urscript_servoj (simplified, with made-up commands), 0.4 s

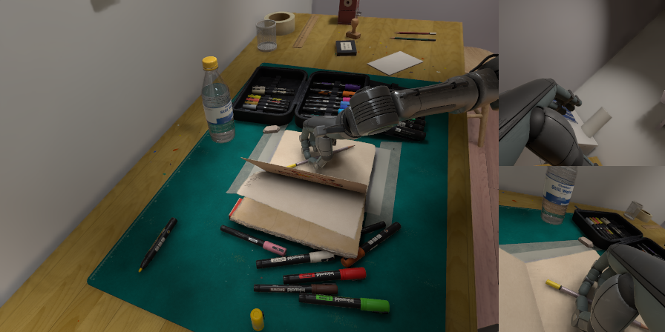R joints -8 36 109 -3 -88 94, 446 -601 15, 21 -1 -98, 12 -99 4, 0, tips 21 44 128, 22 63 130, 8 53 79, -12 50 70, -25 48 64. L joints -1 28 106 57 -7 53, 648 353 252, 68 -73 0, -72 -67 -20, 114, tips 18 13 147, 25 -124 148, 5 -124 149, -15 -125 145, -33 -123 122. Torso joints 818. Camera 673 -24 589, -9 -72 -68, -97 21 -9
right: servoj([-0.1404, 0.6363, 1.9102, -0.0520, -1.5362, 1.6392])
right: rq_move(255)
right: set_thumb([0.021, 0.044, 0.128])
right: set_index([0.022, 0.063, 0.130])
right: set_middle([0.008, 0.053, 0.079])
right: set_ring([-0.012, 0.050, 0.070])
right: set_little([-0.025, 0.048, 0.064])
left: servoj([-0.0151, 0.4807, 1.8480, 0.9970, -0.1235, 0.9198])
left: rq_move(0)
left: set_thumb([0.018, 0.013, 0.147])
left: set_index([0.025, -0.124, 0.148])
left: set_middle([0.005, -0.124, 0.149])
left: set_ring([-0.015, -0.125, 0.145])
left: set_little([-0.033, -0.123, 0.122])
set_torso([0.818])

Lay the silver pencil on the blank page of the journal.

right: servoj([-0.1404, 0.6355, 1.9215, -0.0644, -1.5463, 1.6372])
right: set_thumb([0.021, 0.042, 0.128])
right: set_index([0.022, 0.066, 0.130])
right: set_middle([0.008, 0.053, 0.078])
right: set_ring([-0.012, 0.050, 0.069])
right: set_little([-0.025, 0.048, 0.063])
